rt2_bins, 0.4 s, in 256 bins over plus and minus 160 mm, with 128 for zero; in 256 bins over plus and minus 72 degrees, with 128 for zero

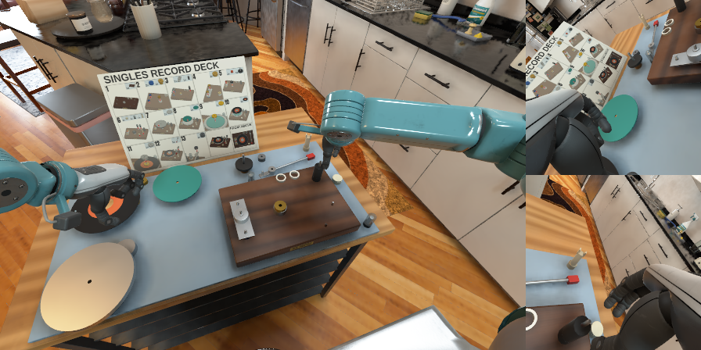R 503 -321 138, 0 -1 -100, 69 -72 0, 38, tips 15 21 124, 24 74 125, 6 73 126. L 490 162 153, 0 1 -100, -80 60 1, 36, tips 16 -8 121, 16 -74 108, 6 -44 74. Base. Head -18 49. Camera 143 -24 561, 63 -20 -75, -30 -95 0

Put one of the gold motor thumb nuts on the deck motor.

0 123 117 133 128 128 157 155 128 128 128 128 128 128 128 128 128 173 135 115 128 128 157 193 128 122 124 129 133 127 128 128 127 128 128 128 128 128
